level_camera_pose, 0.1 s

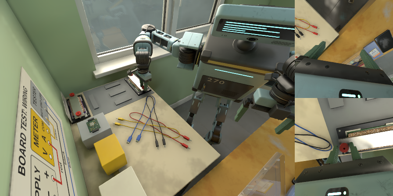R -26 558 694, 1 100 1, -58 0 82, 35. L 371 372 265, 0 100 0, 91 0 -41, 110. Base. Camera 606, 0 69 72, 100 0 0
R494639423501600501442500582035 L593593316500600500591500459110 B500500500

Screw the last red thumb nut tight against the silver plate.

R494639423501600500411501547035
